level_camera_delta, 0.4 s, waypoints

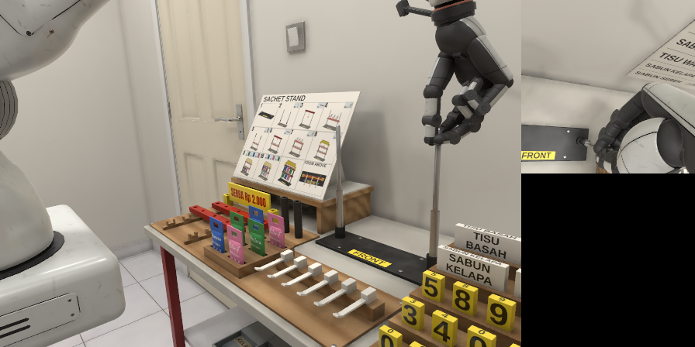R 312 106 679, -43 90 -5, 89 43 13, 0, tips 22 61 175, 32 71 176, 8 68 174, -15 61 79, -31 60 72. Base. Camera 376, -1 22 97, 100 7 0

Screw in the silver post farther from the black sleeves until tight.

R505499499498587499500t503525489i498491496m499493496r500501500l501500500
